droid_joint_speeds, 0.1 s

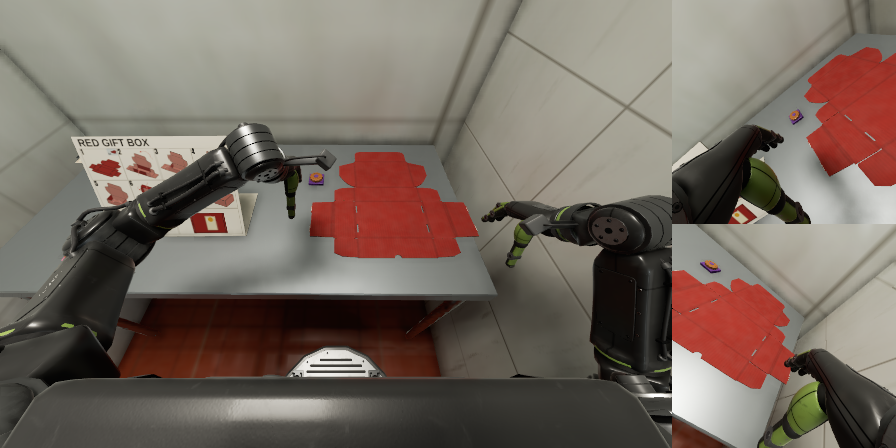R joints 0 41 25 134 48 -101 13, 361 -367 983, 0 0 -100, 100 0 0, 96, tips 15 -12 123, 21 106 124, 4 106 125, -13 107 122, -28 104 102. L joints 63 32 -58 119 39 -103 65, 468 102 1013, 0 0 -100, -100 0 0, 96, tips 15 12 123, 21 -106 124, 4 -106 125, -13 -107 122, -28 -104 102. Torso joints 446. Base. Head 0 54. Camera 85 1 1407, 60 0 -80, 0 -100 0

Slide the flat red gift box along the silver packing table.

[-0.06, -0.02, 0.09, 0.10, 0.03, -0.04, 0.01, 0.00, 0.000, 0.000, 0.000, 0.000, 0.000, 0.000, 0.000, 0.000, 0.000, 0.000, 0.000, 0.000, 0.000, 0.000, 0.000, -0.01, 0.03, 0.02, 0.12, 0.01, -0.06, 0.05, 0.00, 0.000, 0.000, 0.000, 0.000, 0.000, 0.000, 0.000, 0.000, 0.000, 0.000, 0.000, 0.000, 0.000, 0.000, 0.000, 0.000, 0.014, 0.011, 0.01, 0.00, 0.00]
